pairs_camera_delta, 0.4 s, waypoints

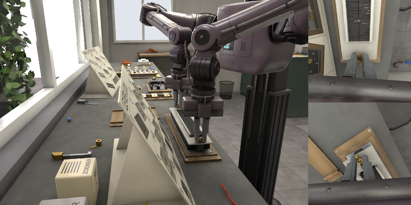R 104 10 1010, 0 96 29, 93 10 -35, 11. L 139 103 705, 1 96 29, 100 -1 0, 11. Base. Camera 1191, -1 -96 -30

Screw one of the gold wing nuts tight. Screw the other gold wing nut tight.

R: position x=+0 y=+0 z=+0 rotation rx=+0.2 ry=+16.3 rz=+5.0 grip=+27 | L: position x=+0 y=+0 z=-1 rotation rx=+0.2 ry=+16.6 rz=+5.1 grip=+27 | base forward=+0 left=+0 turn_left=+0.0
